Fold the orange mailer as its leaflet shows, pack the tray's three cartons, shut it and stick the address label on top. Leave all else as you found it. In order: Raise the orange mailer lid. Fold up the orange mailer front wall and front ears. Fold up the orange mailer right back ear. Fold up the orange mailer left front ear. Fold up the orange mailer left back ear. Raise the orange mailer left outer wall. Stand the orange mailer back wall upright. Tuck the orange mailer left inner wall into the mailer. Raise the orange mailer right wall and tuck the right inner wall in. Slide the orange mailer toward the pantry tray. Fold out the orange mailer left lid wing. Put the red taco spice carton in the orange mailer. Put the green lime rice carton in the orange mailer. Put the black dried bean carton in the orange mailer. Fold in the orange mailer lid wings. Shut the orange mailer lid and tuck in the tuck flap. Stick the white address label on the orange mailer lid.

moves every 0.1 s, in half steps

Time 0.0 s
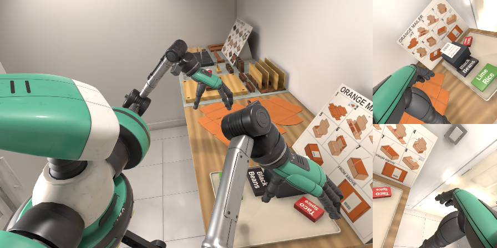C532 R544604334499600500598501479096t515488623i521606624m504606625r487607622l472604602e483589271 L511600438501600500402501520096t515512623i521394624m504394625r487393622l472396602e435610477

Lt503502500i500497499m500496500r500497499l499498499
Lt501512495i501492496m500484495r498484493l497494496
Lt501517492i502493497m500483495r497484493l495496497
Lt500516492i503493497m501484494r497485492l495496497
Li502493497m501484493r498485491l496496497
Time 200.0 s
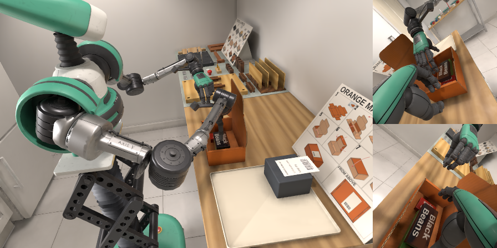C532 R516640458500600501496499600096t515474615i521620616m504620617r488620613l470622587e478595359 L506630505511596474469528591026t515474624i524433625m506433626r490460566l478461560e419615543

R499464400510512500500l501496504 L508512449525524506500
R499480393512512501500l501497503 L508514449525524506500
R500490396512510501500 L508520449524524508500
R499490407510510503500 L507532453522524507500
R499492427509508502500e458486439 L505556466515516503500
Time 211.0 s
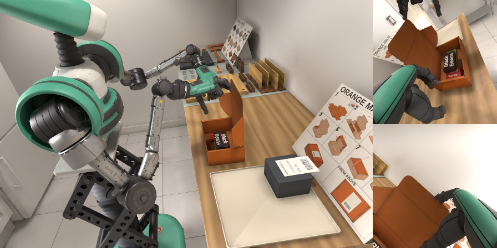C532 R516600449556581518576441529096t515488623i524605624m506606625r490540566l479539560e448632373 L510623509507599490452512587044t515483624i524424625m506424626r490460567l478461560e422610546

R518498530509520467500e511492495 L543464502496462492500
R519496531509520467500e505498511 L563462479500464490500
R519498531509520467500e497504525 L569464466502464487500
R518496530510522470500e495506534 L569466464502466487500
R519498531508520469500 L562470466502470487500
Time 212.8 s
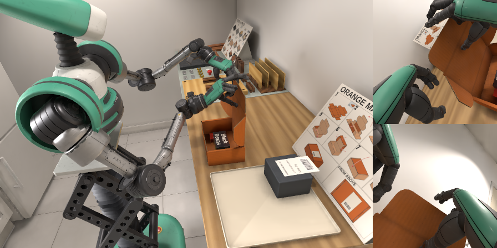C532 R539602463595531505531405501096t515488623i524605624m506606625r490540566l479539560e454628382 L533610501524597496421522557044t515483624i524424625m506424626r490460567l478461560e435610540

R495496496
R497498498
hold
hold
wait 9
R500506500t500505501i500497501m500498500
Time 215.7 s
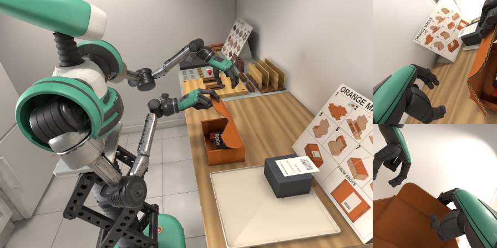C532 R511614461581558504558418502017t517545617i523577625m507577624r490540563l479539557e437636381 L533610501524597496421522557044t515483624i524424625m506424626r490460567l478461560e434610540

R484544501499500519500r500501504
R497548500499500514500i500493500l500500501
R509544502499500512500i500491500m499492500l500500501e499500494
R513536502497500510500i500491500m499492500
R512524501m499490499
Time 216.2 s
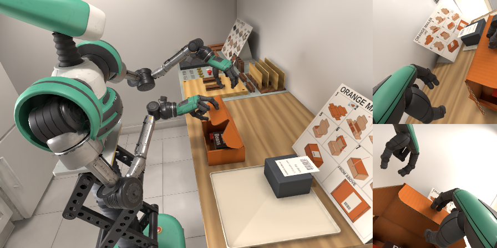C532 R509621461576565504565424502048t515518624i524578626m506582626r490540566l479539559e435637381 L533610501525597496421522557044t515483624i524424625m506424626r490460567l478461560e434610540

R507516500i500494499m500490499
Rm500491499
Ri499496499m500496500
Ri499500500m500498500
Ri500503501
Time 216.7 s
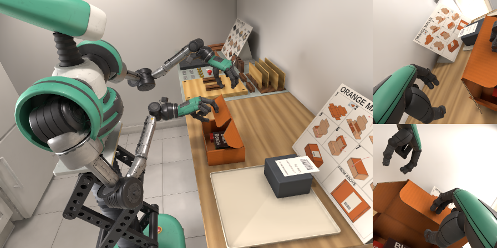C532 R510624461575566503566425503040t515517624i523572625m506573625r490540566l479539560e435637381 L533610501524597496421522557044t515483624i524424625m506424626r490460567l478461560e434610540

R504500498i500504501m500499500
R501482488500500507500
R498460476501500513500i500502500m501500500
R494432464499498519500m500501500 L500500500
R495416452499498522500e519494514
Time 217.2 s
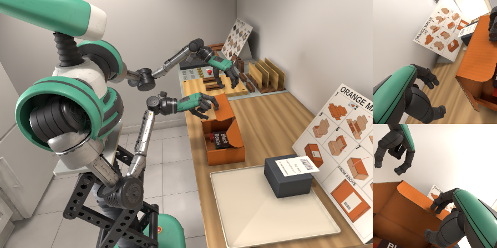C532 R509616457569572503572430503043t515518624i524577626m507574625r490540566l479539560e435637381 L533610501524597496421522557044t515483624i524424625m506424626r490460567l478461560e434610540

R505418439497492525500m500502500e546484494
R518438431495484526500i500499500e569474464
R532462429492476524500m500502500e566470434
R539482430493470522500e540476428
R541492431493468522500e521480434
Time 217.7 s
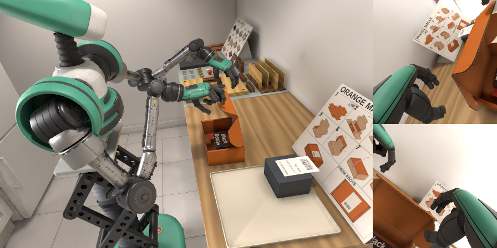C532 R514603441552585509583447518044t515518624i524576626m506576625r490540566l479539560e448631372 L533610501524597496421522557044t515483624i524424625m506424626r490460567l478461560e434610540

R540496432493468522500
R541496434495468521500
R543496435493468520500
R544500440493468520500
R546506454490470517500
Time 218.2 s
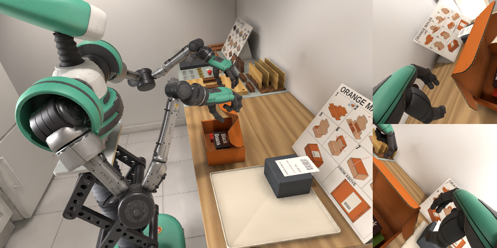C532 R524603424532594515582465545044t515518624i524576626m506577625r490540566l479539560e452626358 L533610501524597496421522557044t515483624i524424625m506424626r490460567l478461560e434610540

R547522483486472512500
R546534511482476507500
R537538527483480503500
R528530526487486501500
R515518516494492498500
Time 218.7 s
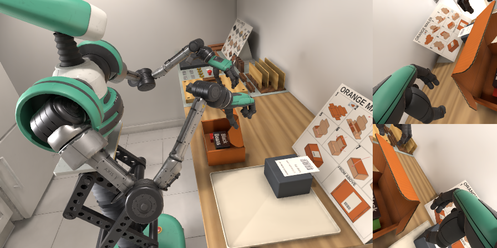C532 R534610424523597507574478564044t515518624i524576626m506577625r490540566l479539560e459620358 L533610501524597496421522557044t515483624i524424625m506424626r490460567l478461560e434610540

hold
hold
hold
R498510509 L497508488
R496520519 L494518478
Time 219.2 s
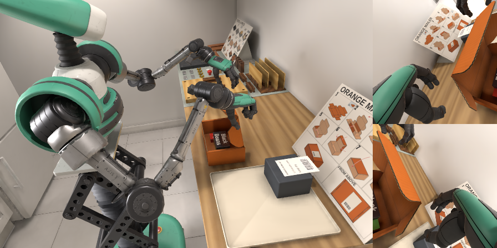C532 R535612426524597507573477565044t515518624i524576626m506577625r490540566l479539560e459621359 L533611500525597496421522557044t515483624i524424625m506424626r490460567l478461560e434610540

R494526525 L491522471
R494522525 L491520468
R489516532498498499500 L491514461
R485510541498500496500 L492510454501500496500
R482506549500500493500 L488506449500500493500
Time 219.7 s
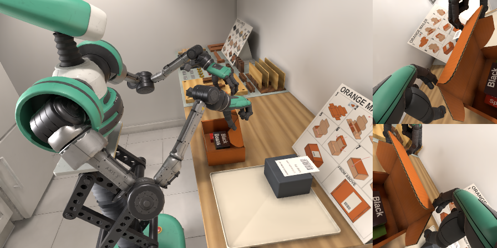C532 R533617433525597507572477565044t515517624i524576626m506577625r490540566l479539560e458623362 L531615491525597496421523557044t515483624i524424625m506424626r490460567l478461560e433613538

R479508549502500491500 L484508451500500490500
R476510532501500486500 L480510466501500486500
R478512513501500481500t502501501 L480512483501500481500t502499500
R479514502503500480500t503501501 L479514495500500480500t503498500
R480516497503500480500 L480514497500500480500
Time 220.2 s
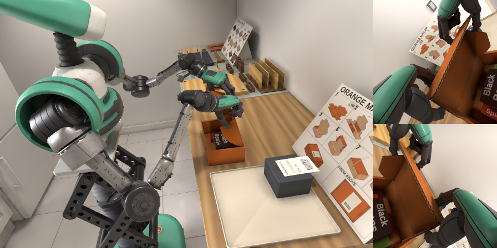C532 R528619440537593507568467565046t513515625i524576626m506577625r490540566l479539560e453627362 L526617484538592497425533557046t513484624i524424625m506424626r490460567l478461560e426618538

R481516499501500478500t504503500 L480516497500500480500t504497500
R481516499501500478500t504503500 L481516499501500478500
R481516499501500478500 L481516499503500480500
R481516499503500480500 L483516500503500480500
R484518498503500480500 L483516500501500478500t503498500
